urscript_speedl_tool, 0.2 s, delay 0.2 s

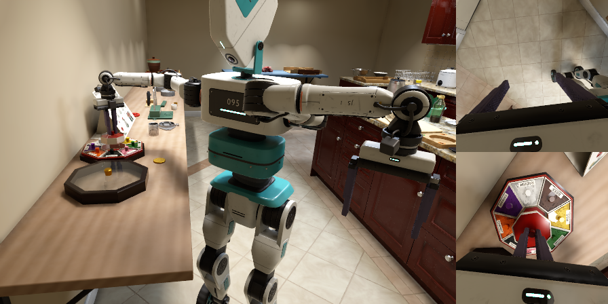R -549 467 1383, 0 100 -1, 73 0 69, 18. L 344 366 547, 0 100 0, -84 0 55, 128. Base. Camera 587, 1 37 93, 100 -4 0

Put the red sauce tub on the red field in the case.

speedl(in_tool([0.002, 0.002, 0.005, 0.00, 0.00, 0.00]), a=5) # right
rq_move(233) # right
speedl(in_tool([0.000, 0.000, 0.000, 0.00, 0.00, 0.00]), a=5) # left
rq_move(0) # left
set_base([0.000, 0.000, 0.00])
